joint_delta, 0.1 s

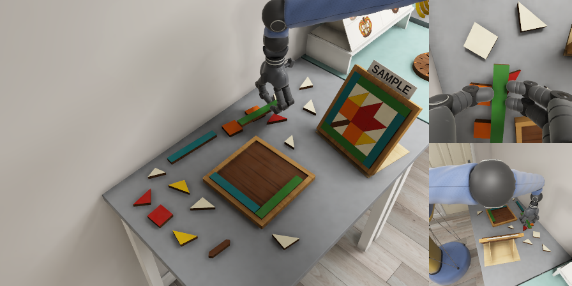R joints 103 39 -120 82 -70 14 -39, 873 -365 59, -2 1 -100, -99 15 2, 19, tips 0 -22 159, 15 19 160, -15 19 160. Torso joints 715. Base. Camera 203 460 1045, 52 -43 -74, -68 -73 -6

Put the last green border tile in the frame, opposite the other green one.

R494491521549503484529485t500503498i500497499m500498499 B500500500
